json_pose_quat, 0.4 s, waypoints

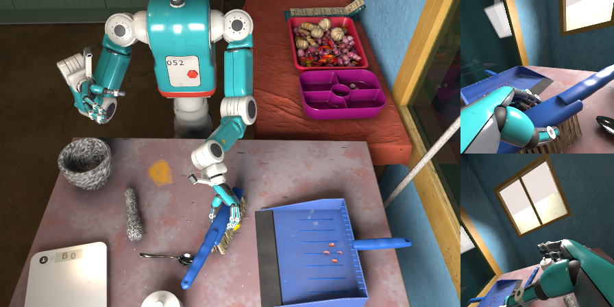R 373 -121 288, 33 94 -11, 94 -32 12, 63, tips 10 -8 81, 14 69 82, 3 70 83, -8 70 80, -19 69 68. L 532 103 56, 67 -24 -70, -47 -87 -15, 31, tips 10 -7 82, 14 -48 83, 3 -48 83, -8 -44 80, -18 -57 72. Camera 1009 118 860, -65 1 -76, 2 100 -1
{"right": {"position": [0.373, -0.121, 0.288], "rotation": [0.351, -0.582, -0.465, -0.567], "gripper": 0.063, "thumb": [0.010, -0.008, 0.081], "index": [0.014, 0.069, 0.082], "middle": [0.003, 0.070, 0.083], "ring": [-0.008, 0.070, 0.080], "little": [-0.019, 0.069, 0.068]}, "left": {"position": [0.532, 0.103, 0.056], "rotation": [0.025, 0.887, -0.253, 0.385], "gripper": 0.031, "thumb": [0.010, -0.007, 0.082], "index": [0.014, -0.048, 0.083], "middle": [0.003, -0.048, 0.083], "ring": [-0.008, -0.044, 0.080], "little": [-0.018, -0.057, 0.072]}}

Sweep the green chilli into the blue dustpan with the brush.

{"right": {"position": [0.374, -0.121, 0.288], "rotation": [0.350, -0.582, -0.466, -0.567]}, "left": {"position": [0.567, 0.134, 0.056], "rotation": [0.002, 0.901, -0.200, 0.385], "gripper": 0.016, "thumb": [0.013, -0.033, 0.075], "index": [0.013, -0.034, 0.079], "middle": [0.003, -0.040, 0.081], "ring": [-0.008, -0.042, 0.080]}}
